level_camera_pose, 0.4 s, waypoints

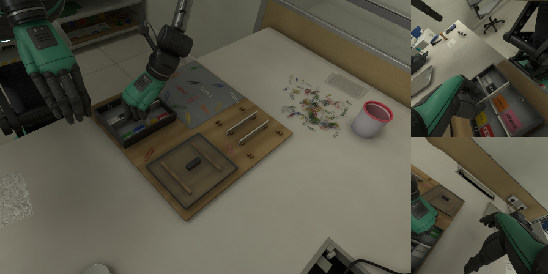R -211 402 426, 0 100 0, 64 0 -77, 96, tips 15 -12 123, 21 106 124, 4 106 125, -13 107 122, -28 104 102. L -104 561 548, 4 99 14, 76 -12 64, 0, tips 15 -39 124, 21 -54 123, 4 -53 122, -10 -40 62, -21 -39 57. Camera 609, 10 75 65, 99 -13 0
R447601356500600500564500423096t500500500i500500500m500500500r500500500l500500500 L474640387504599514576488564000t500500500i500500500m500500500r500500500l500500500

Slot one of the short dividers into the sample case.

L474641387503599516577488562001t500497499i500502499m500502499
